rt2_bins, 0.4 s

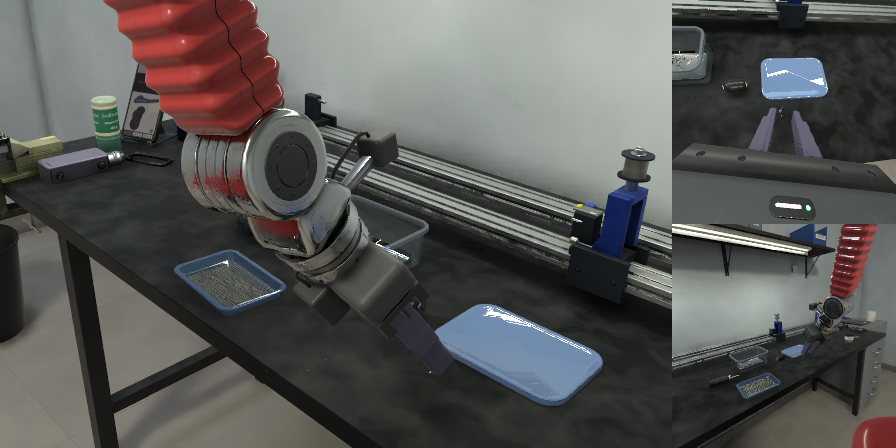R 214 -515 37, 33 -52 -79, -84 -54 0, 30. Camera -323 -431 416, 91 0 -42, 1 -100 1

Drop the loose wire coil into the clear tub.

0 141 117 118 128 128 128 195
